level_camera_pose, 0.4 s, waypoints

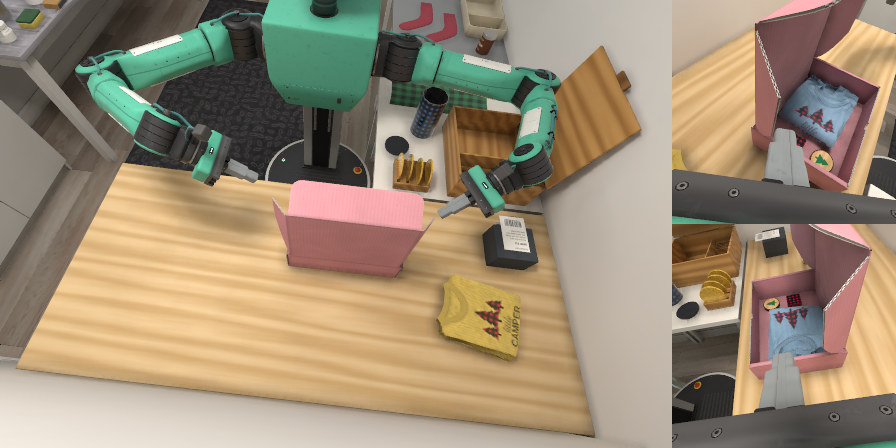R -157 628 442, 82 57 -7, -9 0 -100, 0. L 307 645 372, -76 57 -29, -34 2 94, 0. Base. Camera 888, 6 89 46, 100 -7 0
R461657361582557493491500400000 L577661343424557471466502594000 B500500500

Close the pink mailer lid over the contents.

R461657361582557493491500400004 L577662341423557472466500594003
